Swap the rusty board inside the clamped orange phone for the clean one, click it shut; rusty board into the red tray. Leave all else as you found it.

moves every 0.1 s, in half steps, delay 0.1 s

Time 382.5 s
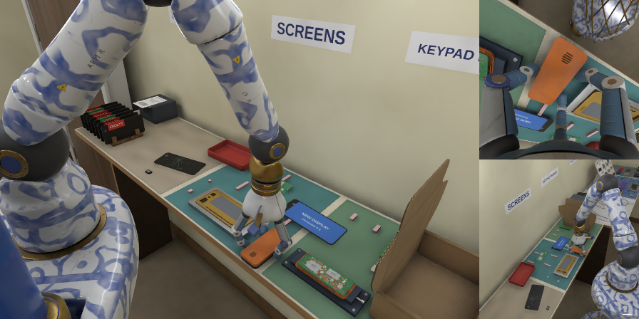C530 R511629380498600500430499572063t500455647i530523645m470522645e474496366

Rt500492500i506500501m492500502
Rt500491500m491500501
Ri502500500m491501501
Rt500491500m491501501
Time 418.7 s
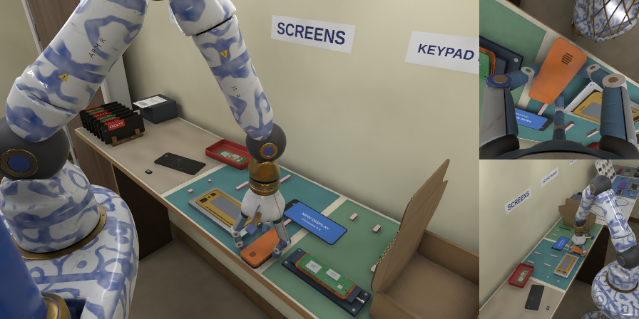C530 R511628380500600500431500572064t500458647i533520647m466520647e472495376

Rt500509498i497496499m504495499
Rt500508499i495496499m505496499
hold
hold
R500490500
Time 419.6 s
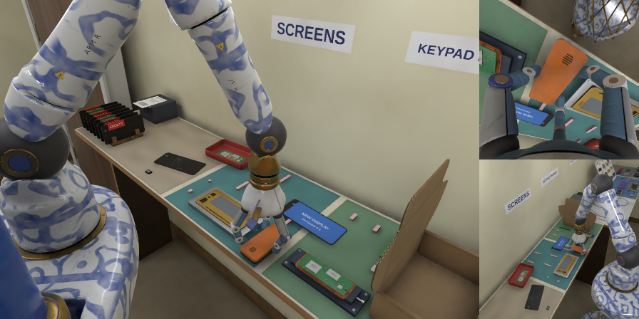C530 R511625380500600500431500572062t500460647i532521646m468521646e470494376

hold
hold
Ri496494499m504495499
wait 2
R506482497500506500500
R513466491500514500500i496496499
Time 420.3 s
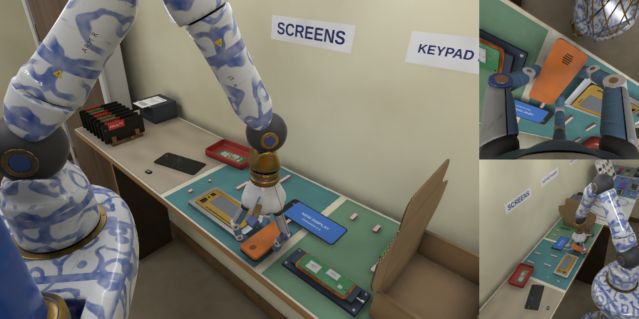C530 R511623380500600500431500572062t500460647i532520646m468521646e468493376

R525464483500530500500
R535468476500546500500
R538476473500554500500
R536484475500558500500
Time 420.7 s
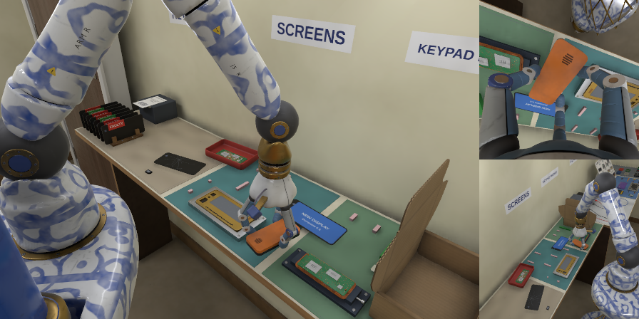C530 R516616377500600500448500586062t500460647i532521646m468521646e466491375

R535490476500560500500
R534492477499560501500e512514516
R531494477497558500500e513516518
R532496479499558499500e515516513
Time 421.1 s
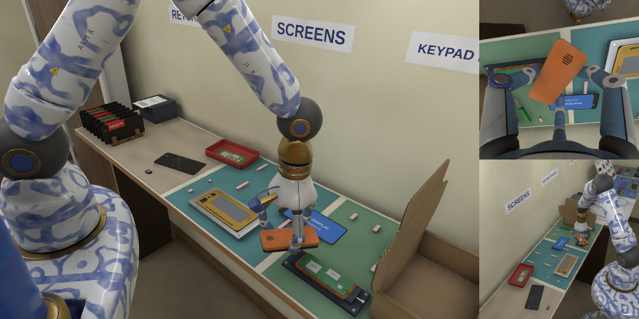C530 R524613371499600500492500600062t500460647i532521646m468521646e469493377

R534498477499558499500
R535500476500558500500
R536502475500558500500
R541504471499556499500
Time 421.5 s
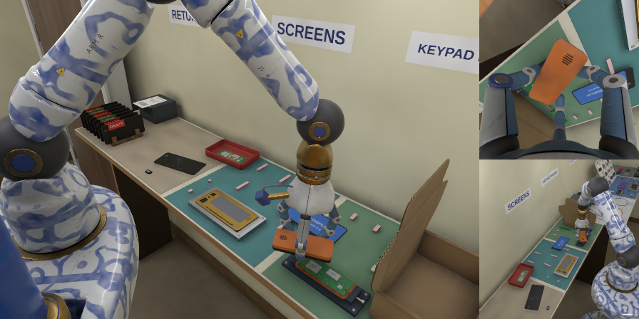C530 R532613366499600500537501593062t500460647i532521646m468521646e473497380

R544512468499548499500
R541522471500538500500
R526526481500522500500
R510524493
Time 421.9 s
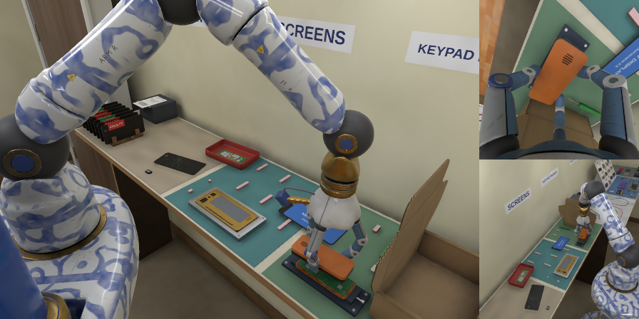C530 R541616360498600500568501573062t500460647i532521646m468521646e480505380

R501514499
hold
hold
hold
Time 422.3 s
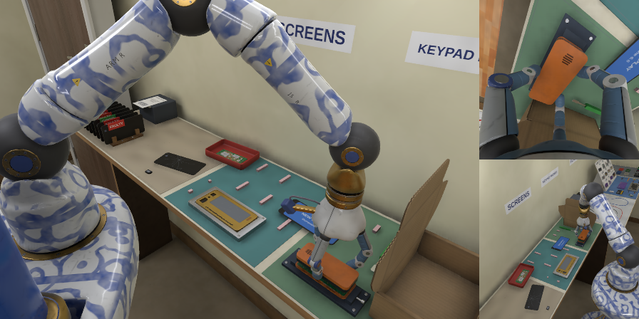C530 R542619359499600500570501571062t500460647i532521646m468521646e482508379

hold
R501506501
R501512501499500501500
R501512501
R499510501
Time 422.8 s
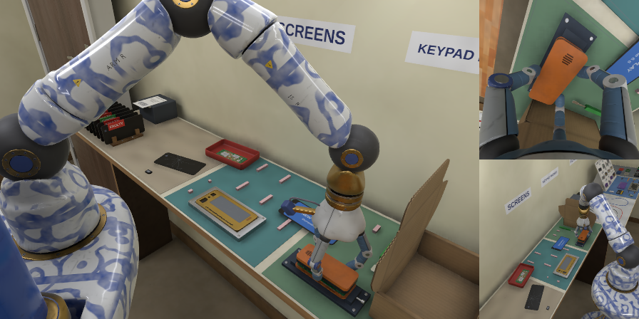C530 R542621359498600499570502571062t500460647i532521646m468521646e483509380

R499508501
R500506500
R500506500
R499508499t500505499i497496499m503497499
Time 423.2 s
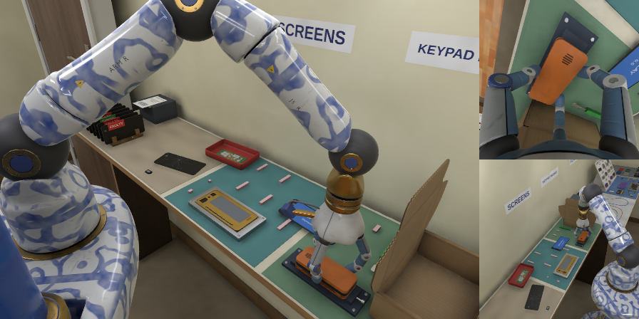C530 R542623359498600499570502571062t500460647i532521646m468521646e484510380

Rt500502500i500499500m501499500
Rt500499500i501500500m499500500
Rt500499500i502501500m498501500
Rt500498500i503501500m497501500
Rt500498500i503501500m497501500
hold
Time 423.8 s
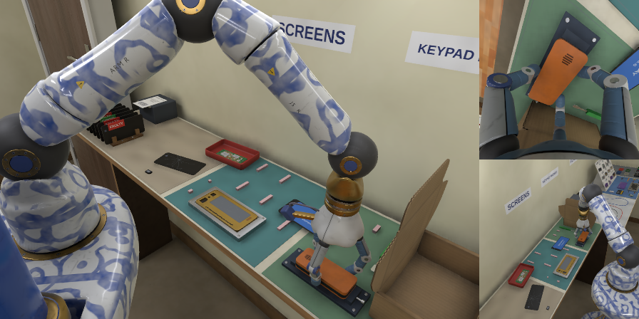C530 R542624359498600499570502571066t500458647i533522646m466522646e484510380

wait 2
Ri501500500m499500500
Ri502499501
Rm498499501
hold
R500498500
R500488500
R500476500
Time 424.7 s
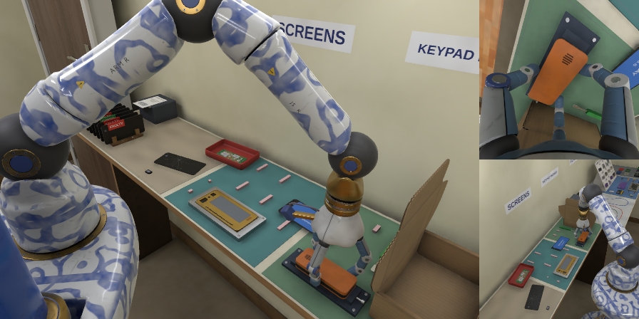C530 R542623359498600499570502571070t500456647i537522647m463522647e484510380

R496472498
R490474493t500501500
R481484479500500497500
R472496469502500496500
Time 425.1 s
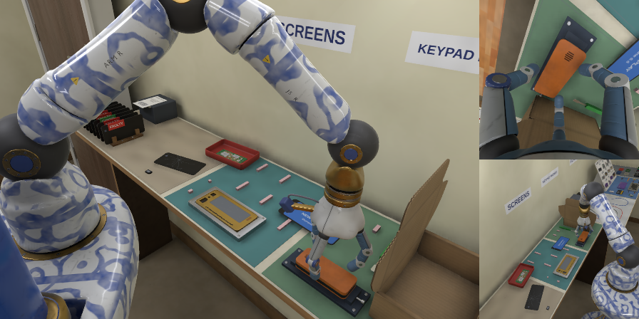C530 R541618357498600499570502571070t500457647i537522647m463522647e482507379

R476506476
R488512487
R496510496
hold
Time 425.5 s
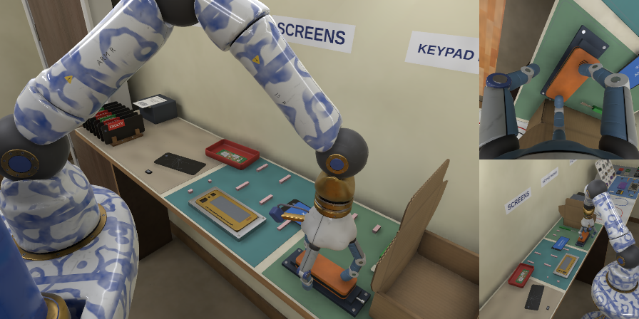C530 R537620353500600500570500571070t500457647i537522647m463522647e480504376

hold
hold
hold
R499508499
R499516499
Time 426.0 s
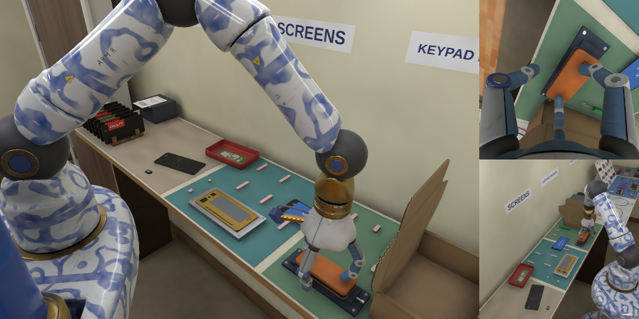C530 R537620353500600500570500571070t500457647i537522647m463522647e480504376

R499522499
R499528499
R497532500
R497534500
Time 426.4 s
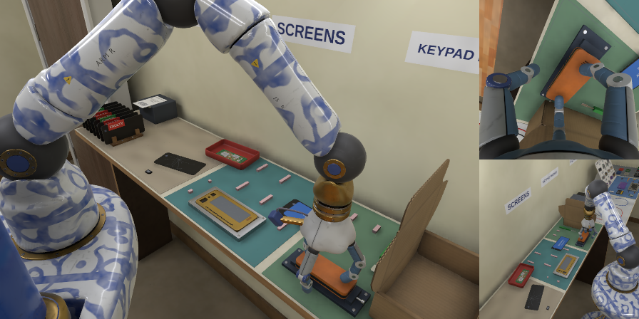C530 R537621353502600501570498571070t500457647i538522645m463521646e481504375

hold
hold
R497522500i499500503
R497510500m499501503
R497500500i498500503
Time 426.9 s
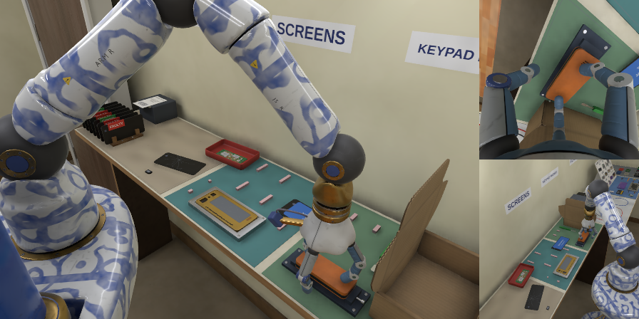C530 R537621353502600502570497571070t500457647i538522645m463521645e481504374

R497494500
hold
R500498500i500499500
Ri501500499m501499499
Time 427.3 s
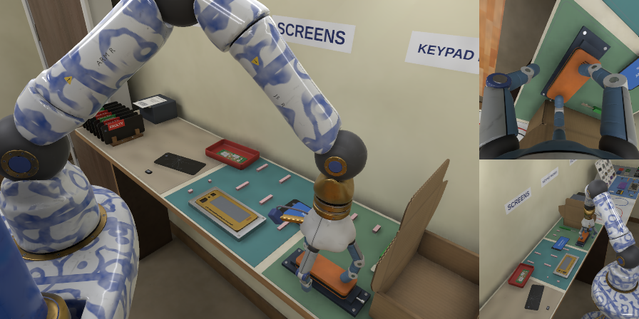C530 R536620353500600500570500571070t500457647i536522648m462522648e480504375

hold
Ri501500499
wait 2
R500480500t500495500i504502500m495503500
R499460501500500497500t500492500i507504500m493504500
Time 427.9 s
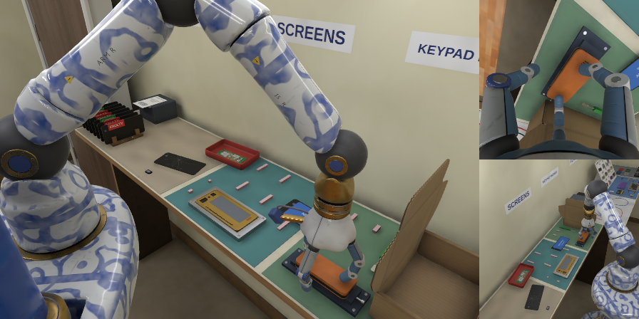C530 R536620353500600500570500571069t500457647i537521647m463521647e480504376

R494442500499500484500
R492434500497500470500
R487438501496500457500i501501500
R486450502496502452500
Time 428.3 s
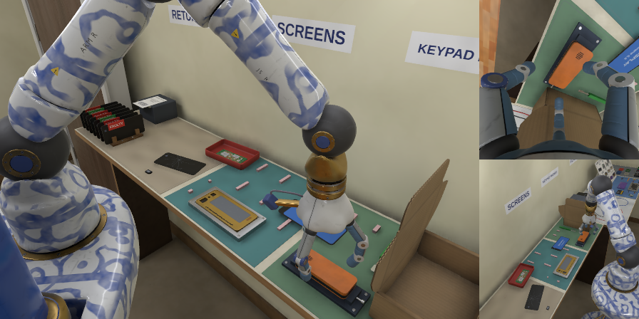C530 R536608353512599499570492571084t500450647i543525647m457525647e470494375

R486464502496502457500
R487474501497500464500
R490480501498500469500
R487482498498500472500
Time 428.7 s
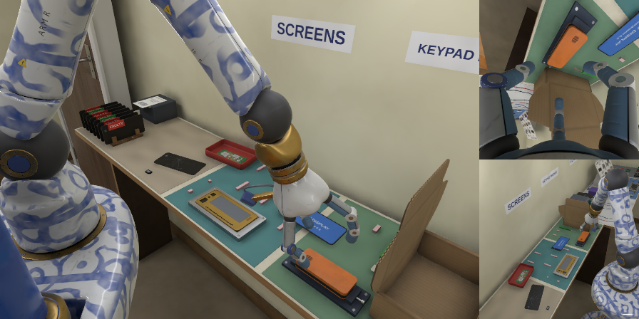C530 R534599353544590497564471571085t500449647i543525647m456525647e454483367

R487482498498500477500
R492478500499500479500
R493480504499500479500
R491478502499500479500
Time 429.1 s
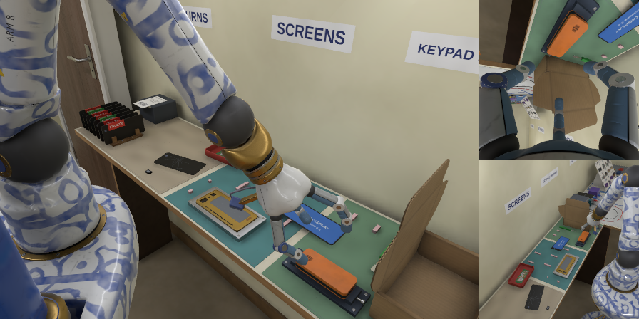C530 R532595353560580495558461572085t500449647i543525647m456525647e447480352

R488478505499500482500
R487480504500500489500
R491490502500500494500
hold
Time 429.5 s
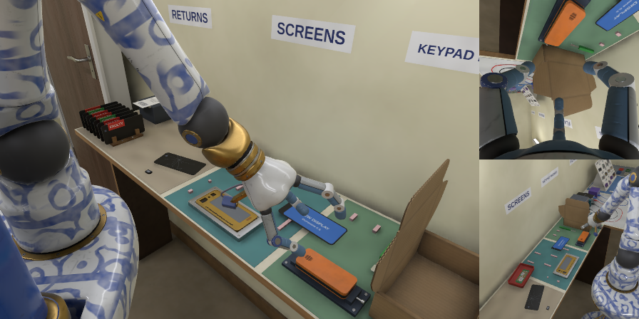C530 R529590353570571494552455572085t500449647i543525647m456525647e441478349

hold
hold
R500500500
hold
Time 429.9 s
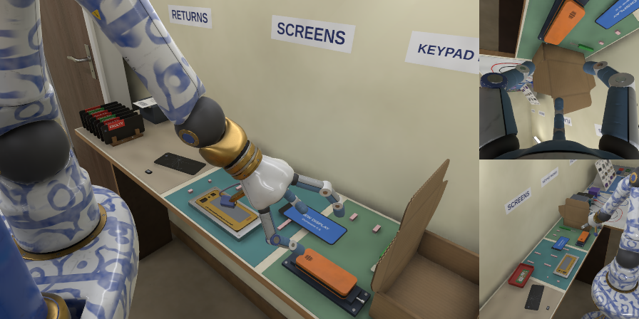C530 R529590354571571494552454572085t500449647i543525647m456525647e441478349

hold
hold
hold
hold
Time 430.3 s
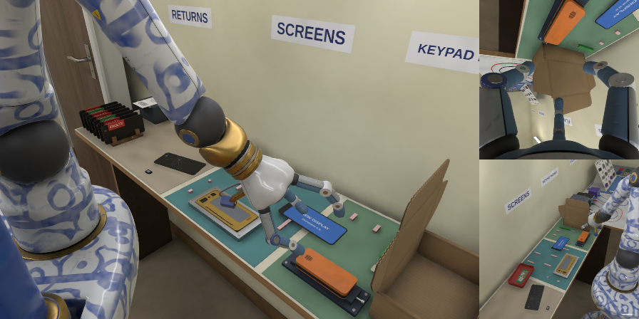C530 R529590353571571494552454572085t500449647i543525647m456525647e441478349

hold
hold
hold
hold
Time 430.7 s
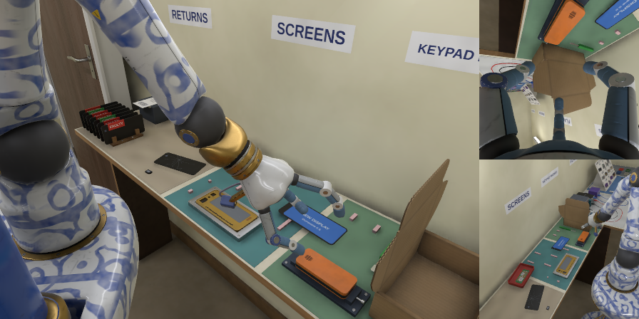C530 R529590353571571494552454572085t500449647i543525647m456525647e441478349

done
